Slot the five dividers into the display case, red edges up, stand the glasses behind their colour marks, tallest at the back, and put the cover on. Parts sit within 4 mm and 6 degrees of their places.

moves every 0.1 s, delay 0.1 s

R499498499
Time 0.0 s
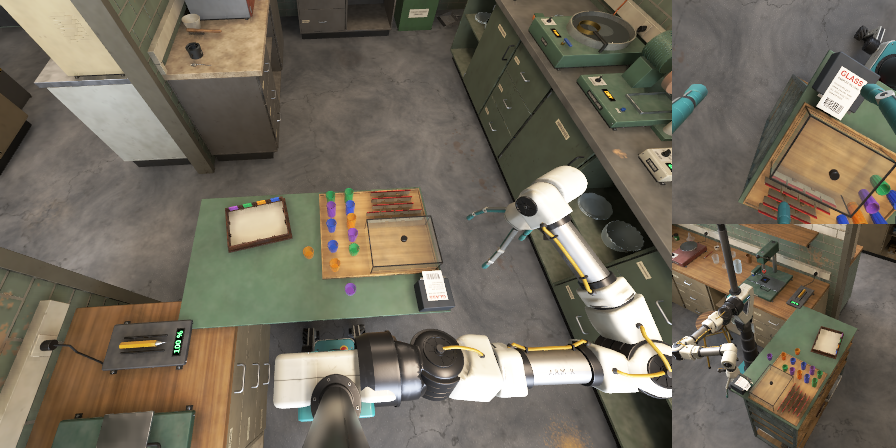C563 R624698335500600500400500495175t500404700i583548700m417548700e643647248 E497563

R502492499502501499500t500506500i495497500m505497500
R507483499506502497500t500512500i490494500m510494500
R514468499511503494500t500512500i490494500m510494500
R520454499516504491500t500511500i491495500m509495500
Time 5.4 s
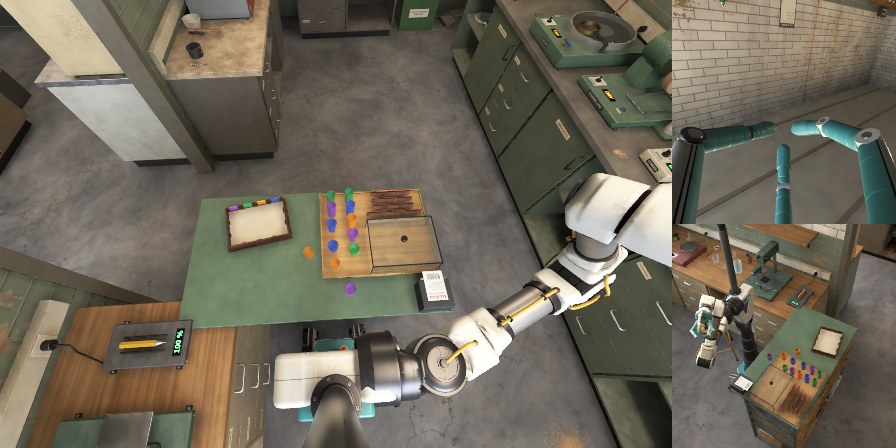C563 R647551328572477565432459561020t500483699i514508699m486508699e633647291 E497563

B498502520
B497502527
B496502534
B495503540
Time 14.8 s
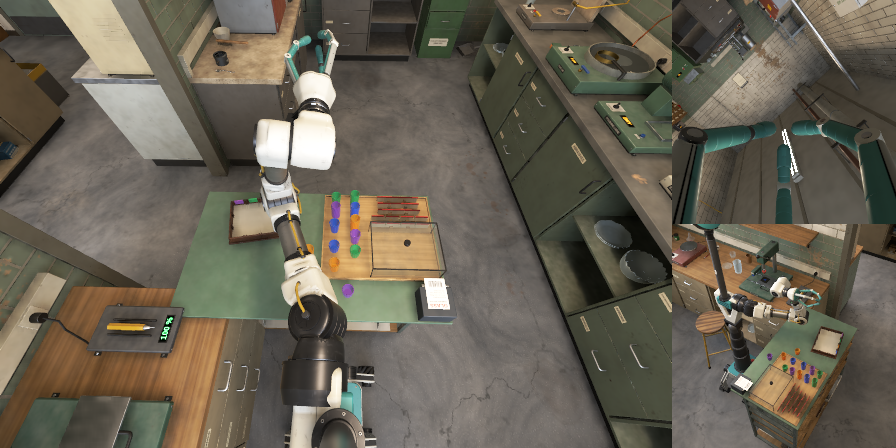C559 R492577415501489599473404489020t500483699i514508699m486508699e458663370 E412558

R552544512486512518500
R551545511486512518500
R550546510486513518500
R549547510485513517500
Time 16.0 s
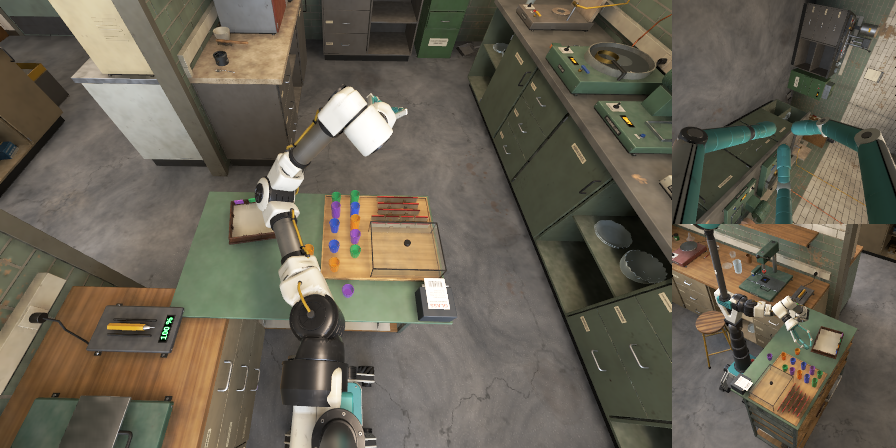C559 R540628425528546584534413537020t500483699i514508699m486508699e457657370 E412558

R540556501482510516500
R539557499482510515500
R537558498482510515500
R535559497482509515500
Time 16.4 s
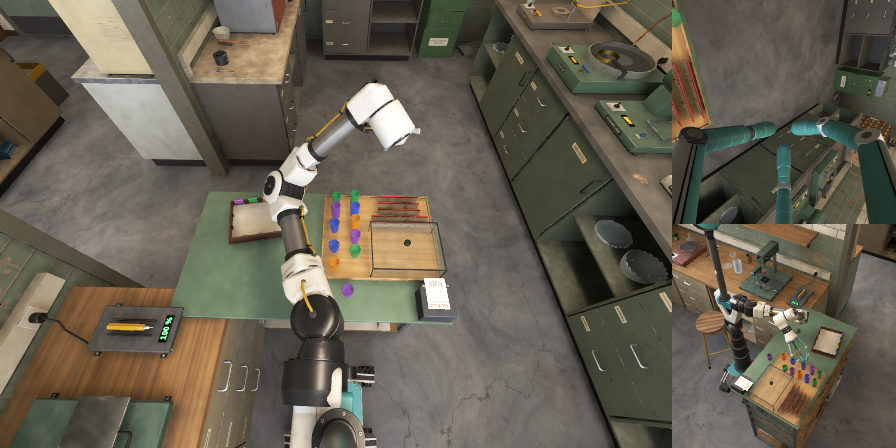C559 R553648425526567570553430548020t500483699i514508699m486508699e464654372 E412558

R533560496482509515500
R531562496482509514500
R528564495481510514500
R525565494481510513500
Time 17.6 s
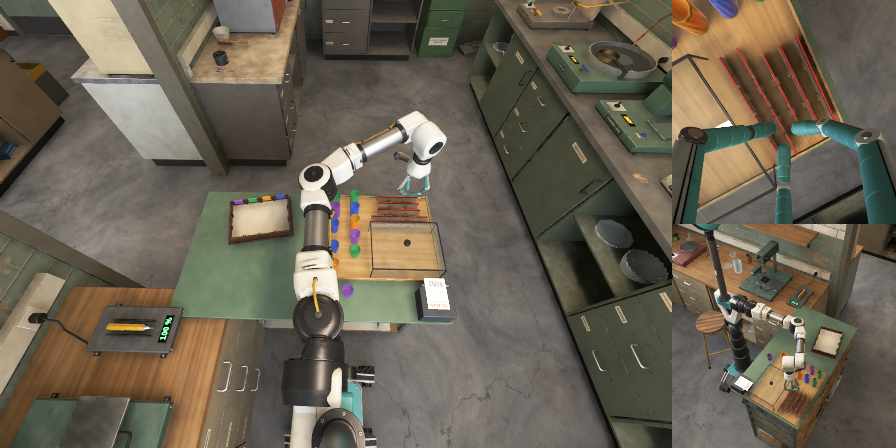C559 R573713415502600509586493550020t500483699i514508699m486508699e488653376 E412558

R500519495
hold
hold
hold
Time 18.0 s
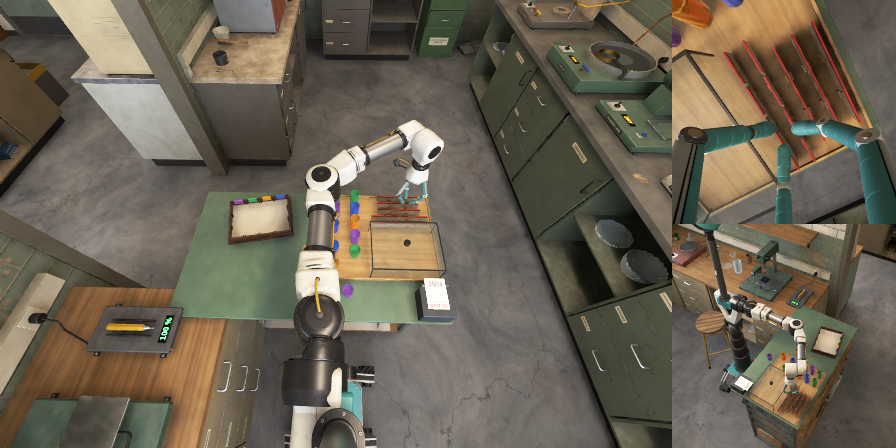C559 R573722413500600500588500547020t500483699i514508699m486508699e491654376 E412558

hold
hold
hold
R498499499
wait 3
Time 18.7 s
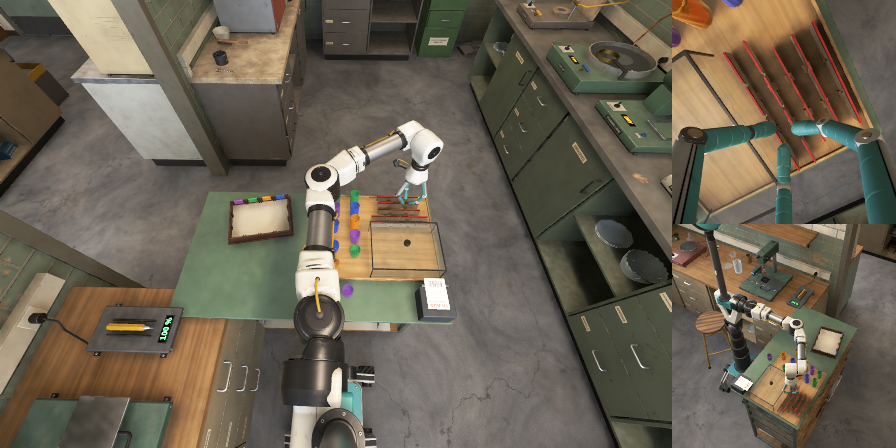C559 R573722413500600500588500547020t500483699i514508699m486508699e491654376 E412558

hold
R498494498
R498493497
R498509497
R499531497
R499549498
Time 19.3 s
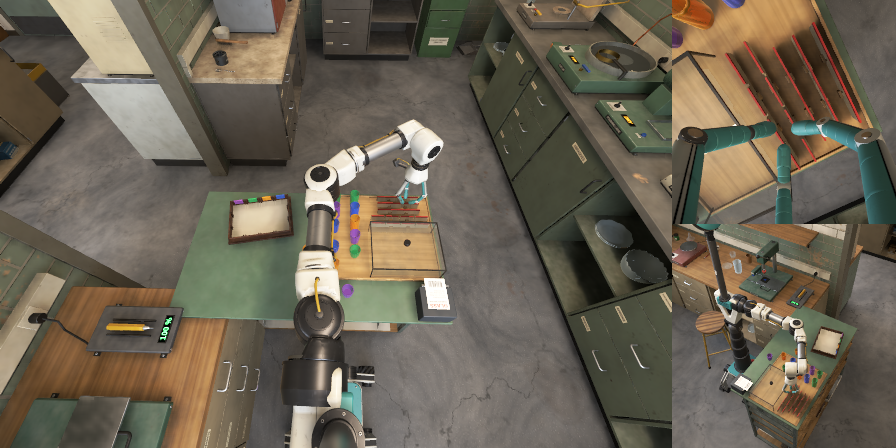C559 R573722413500600500588500547020t500483699i514508699m486508699e490654376 E412558

R499555498
R499548498
R499538498
R499522498
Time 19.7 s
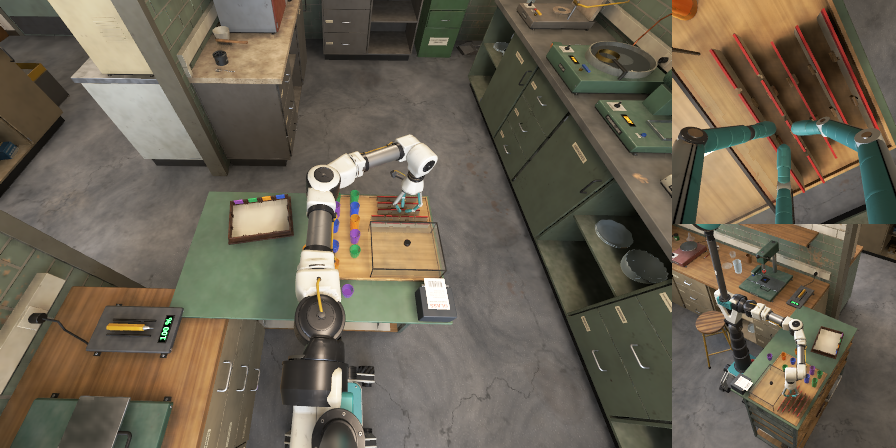C559 R572738413499600500588500547020t500483699i514508699m486508699e491655376 E412558

hold
hold
hold
R499499499
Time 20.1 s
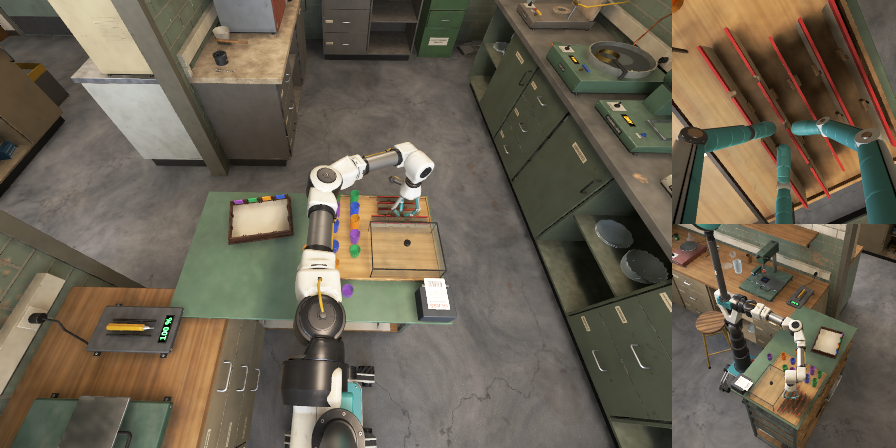C559 R572744413500600500588500547020t500483699i514508699m486508699e491655376 E412558

hold
R499504499
R499512498499500500500
R499519498t500505500i496498500m504498500
R500522498
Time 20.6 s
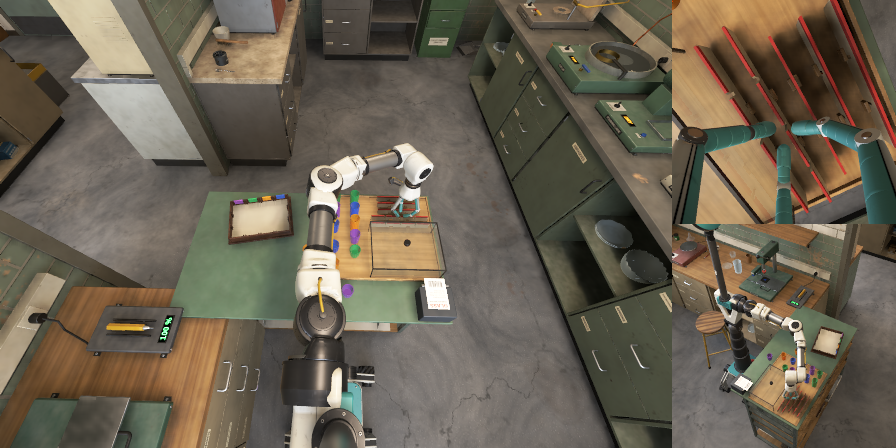C559 R572747413500600500588500547020t500484699i514508699m486508699e492656376 E412558

R500519498t500505500i496498500m504498500
R499512498t500505500i496498500m504498500
Ri496498500m504498500
Rt500505500i496498500m504498500
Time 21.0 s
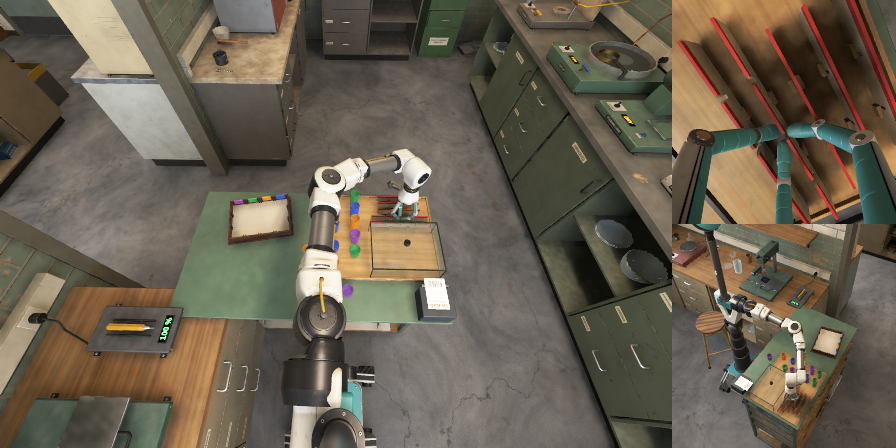C559 R572753413500600499588500547007t500491699i509505699m491505699e493656376 E412558

Rt500505500i500501500m504497500
Rt500505500m504497500
Rt500503498i493496497m505497497
Rt500509496i485491494m512493494
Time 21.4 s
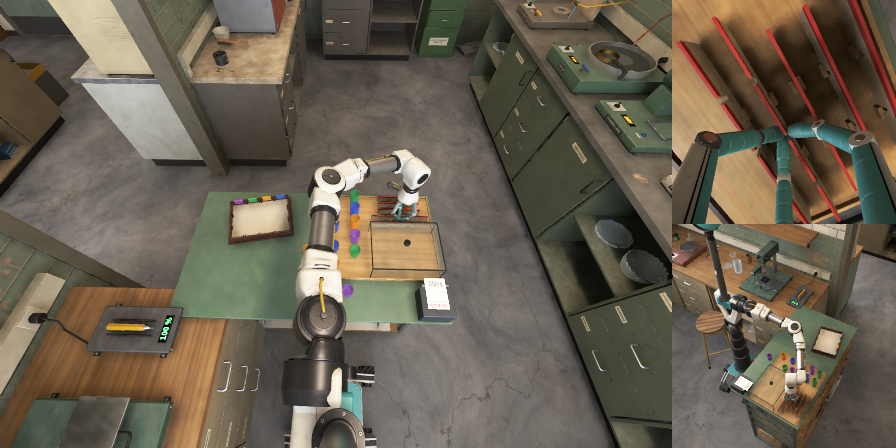C559 R572753413500600500588500547003t500495700i509506700m494503700e493656376 E412558

R500497499t500514493i478487490m519489490
R500488499t500515493
R500476498i479488491m519489491
R499459498i479488490
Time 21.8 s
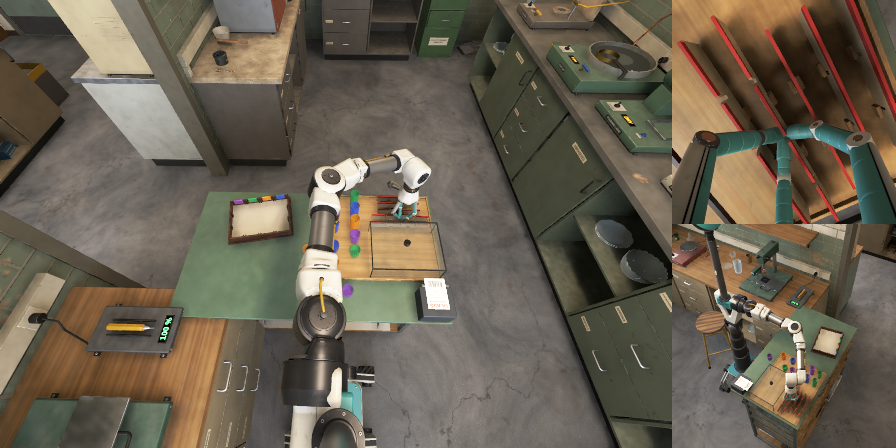C559 R572752413500600500588500547000t500496698i507504699m496503699e493656376 E412558

R497446498
R484441499
R469444500500499500500
R451457502500498500500
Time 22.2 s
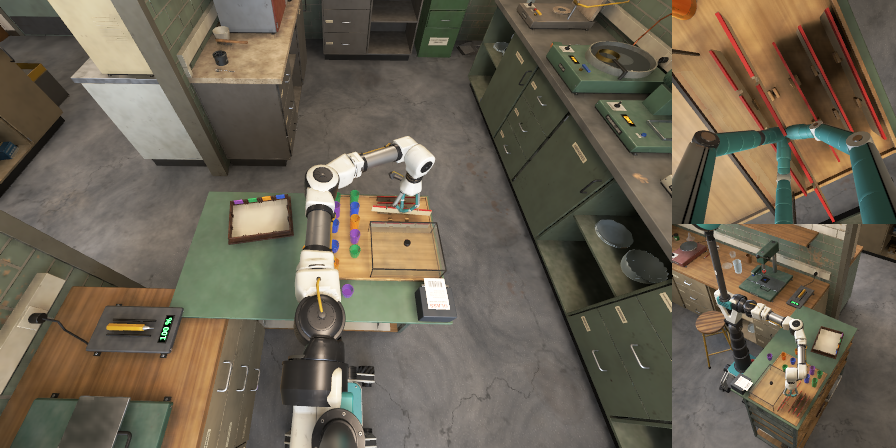C559 R570736413500600500588500547000t500496698i507504699m496502699e489655376 E412558

R438470503500498499500
R430483503500498499500
R427490503500498499500
R426495503499498500500
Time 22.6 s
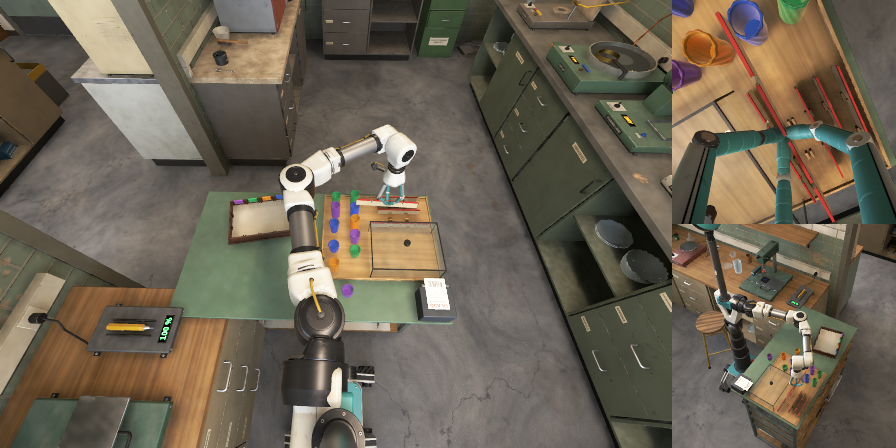C559 R551726414501600500587499549000t500496698i507504699m496502699e472652374 E412558

R426497503499497500500
R426499503
R426499503500497499500
R427499503
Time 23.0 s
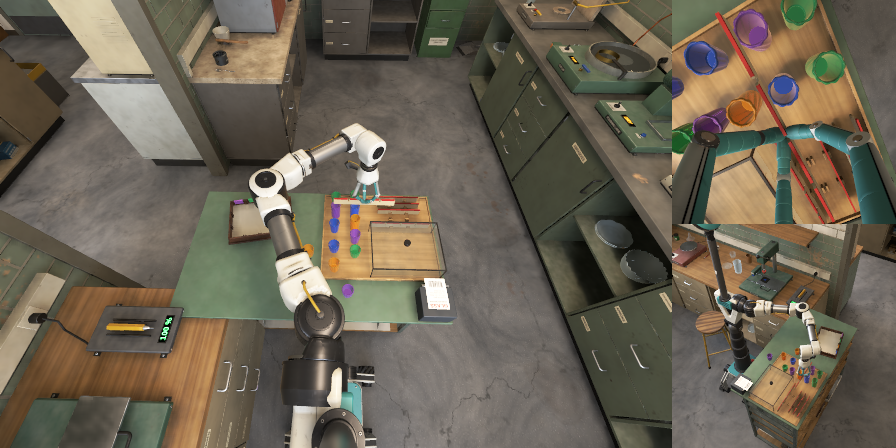C559 R528726416502600500586499552000t500496698i507504699m496502699e453650368 E412558

R427499503500498500500
R427499503500498500500
R427498503500497500500
R427498503
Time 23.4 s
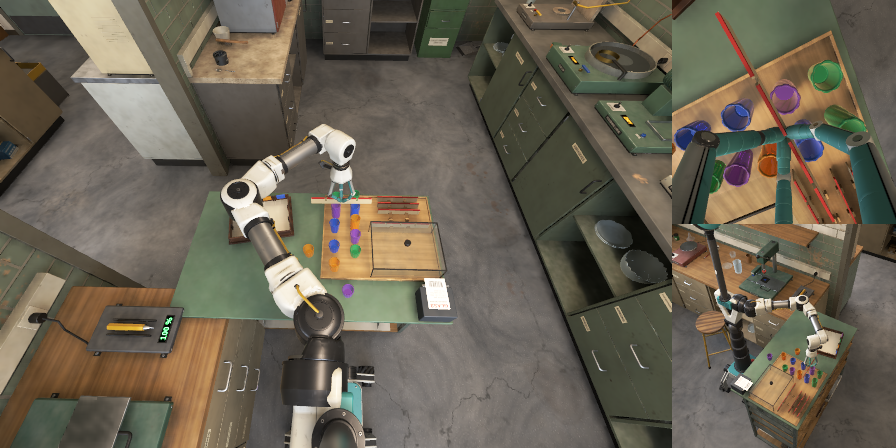C559 R504726418503600500584498554000t500496698i507504699m496502699e436650358 E412558

R427499503500497500500
R428499503
R428499504500498500500e474502475
R428499504500498500500e477501477
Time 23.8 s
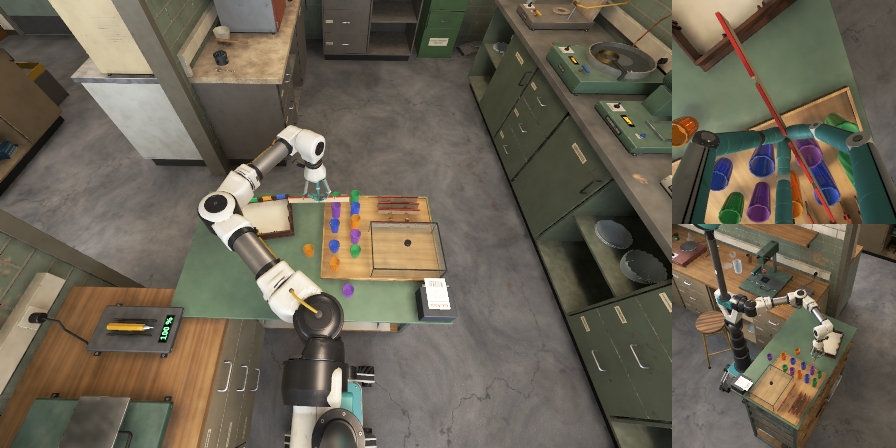C559 R480726419503600500583497556000t500496698i507504699m496502699e424651348 E412558

R427498504500497500500e481503477
R428498503e483504479
R427499503500497500500e486504482
R427501503e489504485
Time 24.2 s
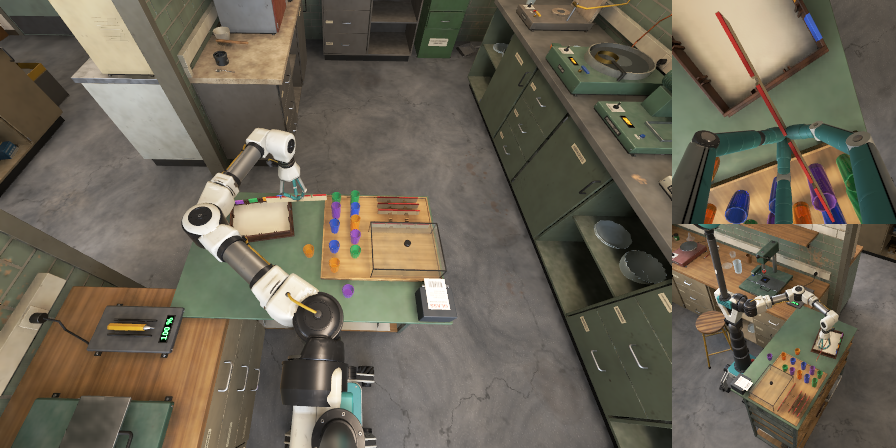C559 R457727421504600500581497558000t500496698i507504699m496502699e416653340 E412558

R428503503501497499500e491506489
R429507503e494509493
R430513503501498499500e497512497
R437521503501498500500
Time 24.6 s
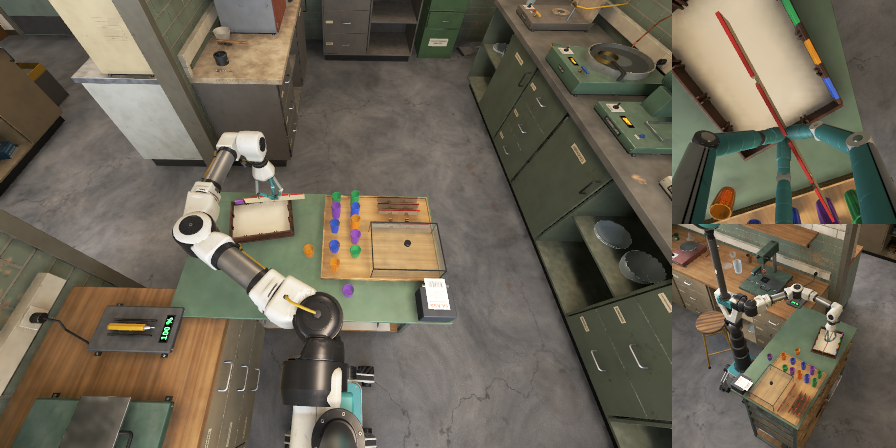C559 R433728423506600500580495560000t500496698i507504699m496502699e412654334 E412558

R446528502
R463531501500498501500
R478530500
R491520500
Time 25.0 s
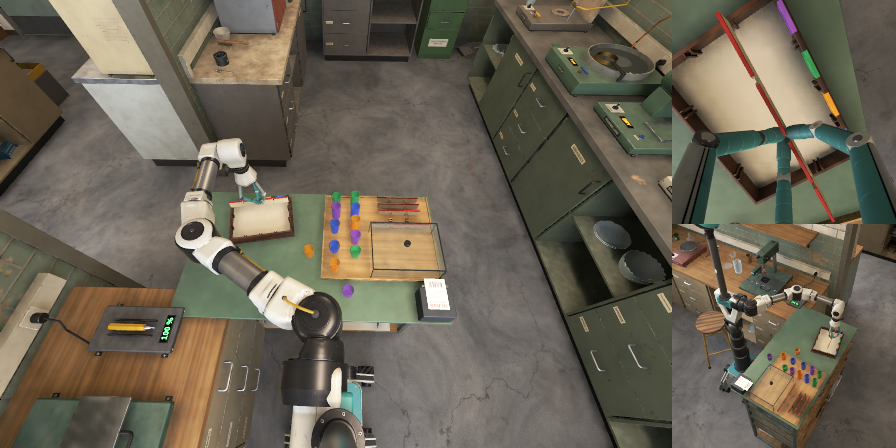C559 R416738424506600500578495562000t500496698i507504699m496502699e411659333 E412558

R497510499
hold
R501499498501500500500
hold
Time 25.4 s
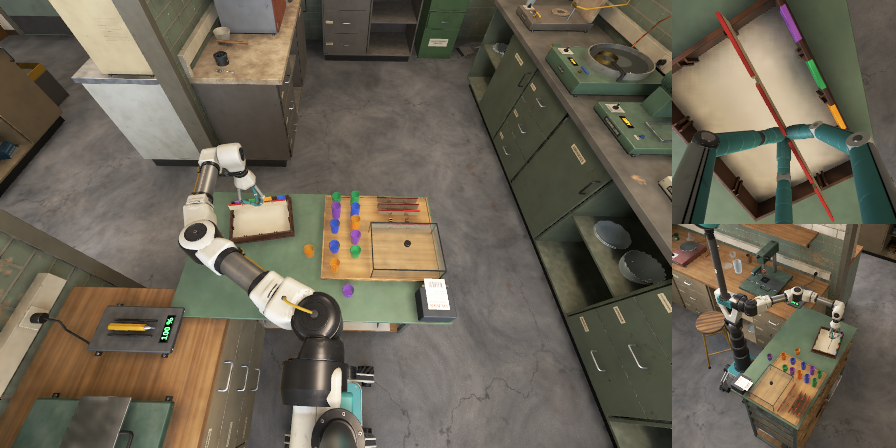C559 R414742424506600500578495562000t500496698i507504699m496502699e412662333 E412558

hold
R502498497502498500500
R502498494506495499500
R503499493508494499500
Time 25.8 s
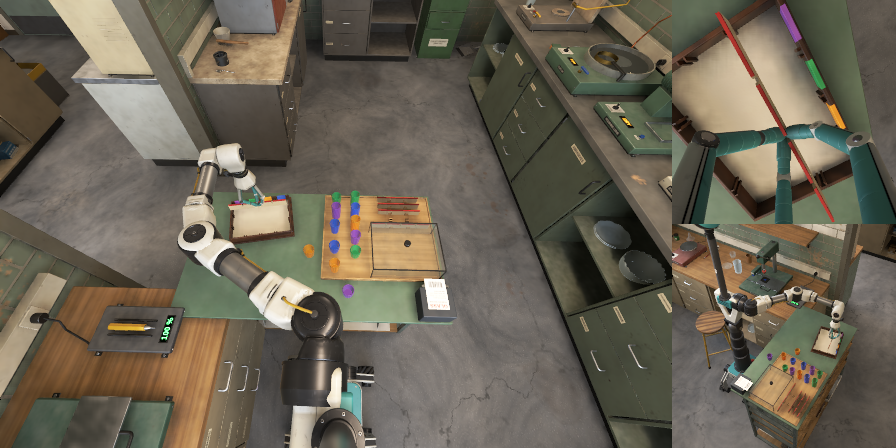C559 R415742424506600502577494563000t500496698i507504699m496502699e411663332 E412558

R502501494
R502503497
R502505499
R502506499
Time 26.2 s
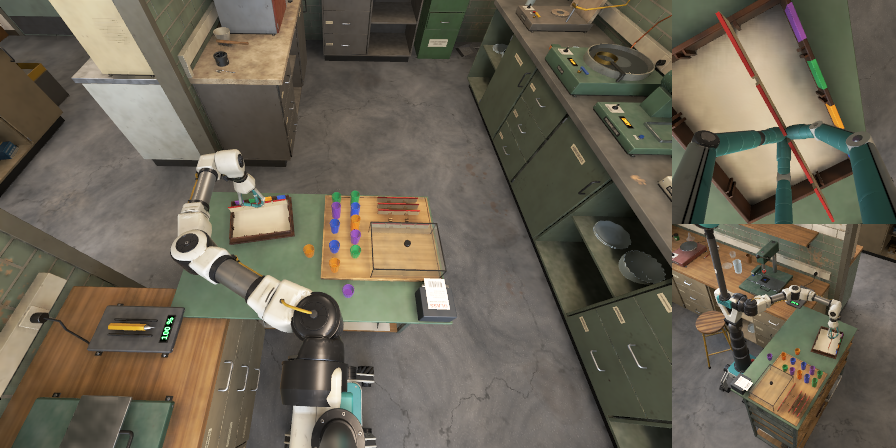C559 R415743424506599509574489566000t500496698i507504699m495502699e408664327 E412558

R501506499
R500506498
R499505498
R499505498
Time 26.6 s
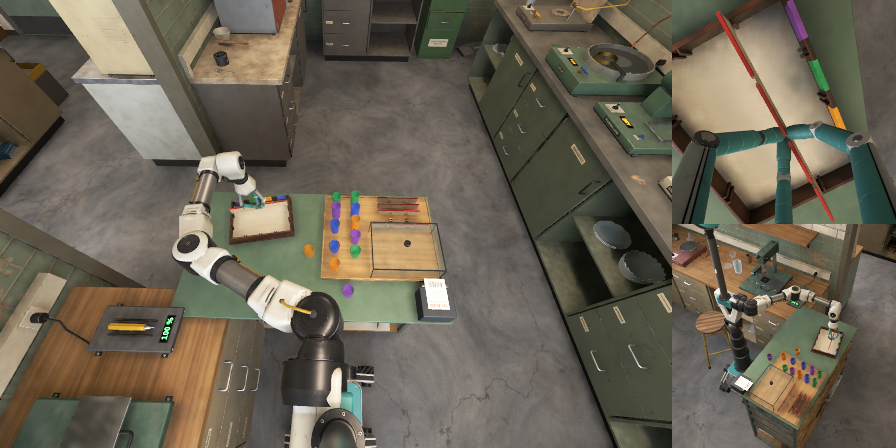C559 R415746424507599509574489566000t500496698i507504699m495502699e408666327 E412558

R500505498e503503505
R501506498e503503505
R501506499
R501505499
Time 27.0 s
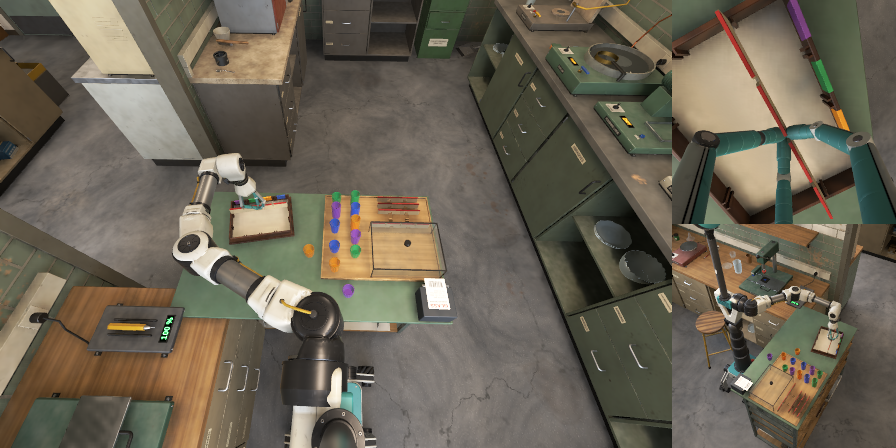C559 R415747423507599509574489566000t500496698i507505699m495502699e408666327 E412558

R502506499501500501500
R503506499500500502500
R504506499500500503500
R504505499500500503500
